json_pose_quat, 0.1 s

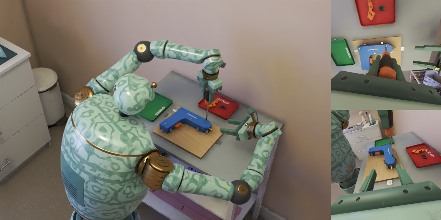R 567 -165 122, -24 88 -41, 96 27 -1, 56. L 564 -38 201, -1 0 -100, -5 -100 0, 30. Base. Camera -444 -1041 1514, 43 56 -70, 79 -61 0
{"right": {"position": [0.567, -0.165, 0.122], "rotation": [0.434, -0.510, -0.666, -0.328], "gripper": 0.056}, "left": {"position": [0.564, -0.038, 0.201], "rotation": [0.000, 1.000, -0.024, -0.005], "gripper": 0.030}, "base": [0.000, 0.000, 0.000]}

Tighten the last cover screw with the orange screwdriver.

{"right": {"position": [0.566, -0.164, 0.123]}, "left": {"position": [0.564, -0.039, 0.203], "rotation": [0.001, 0.978, 0.210, -0.005], "gripper": 0.000}}
